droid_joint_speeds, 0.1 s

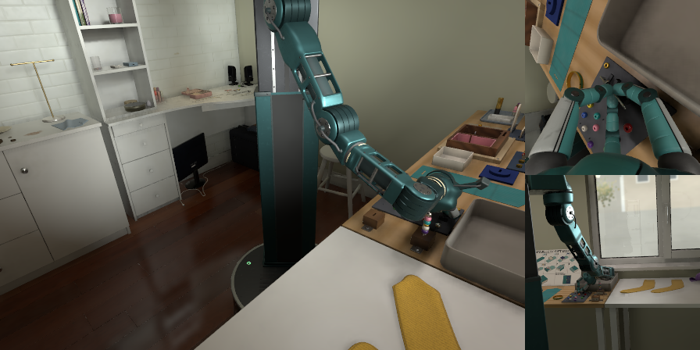R joints -34 33 41 82 -99 70, 311 408 32, -47 52 -71, 54 -47 -70, 1, tips 0 -9 150, 8 5 152, -7 4 152. Torso joints 666. Base. Camera 1019 -11 501, -89 -7 -45, -6 100 -5

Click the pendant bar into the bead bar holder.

[0.00, -0.01, 0.01, 0.00, 0.00, 0.01, 1.00, 0.000, 0.000, 0.000, 0.000, 0.000, 0.000, 0.000, 0.000, 0.000, 0.000, 0.000, 0.000, 0.00]
